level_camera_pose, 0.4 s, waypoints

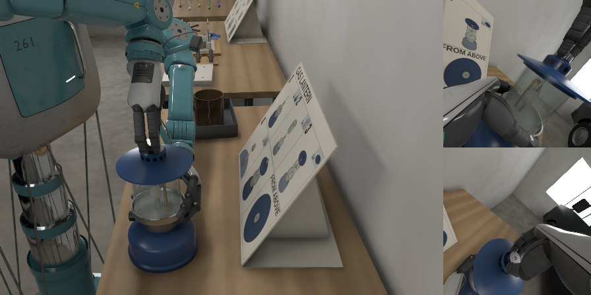R -126 362 664, 0 100 -1, -8 -1 -100, 20, tips 15 29 124, 24 63 125, 7 65 125. L -127 502 665, -55 26 -80, -83 -1 56, 95, tips 15 11 123, 23 -104 124, 4 -94 127. Base. Camera 608, -1 49 87, 100 2 0
R469591416500600499492499400020t500500500i500500500m500500500 L468625416445526420417499556095t500500500i500500500m500500500 B500500500

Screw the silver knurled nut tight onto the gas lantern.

R468590416500600500500500400025t500497500i500503500m500503500 L468625416445526420417499556080t499488502i497525503m502502500
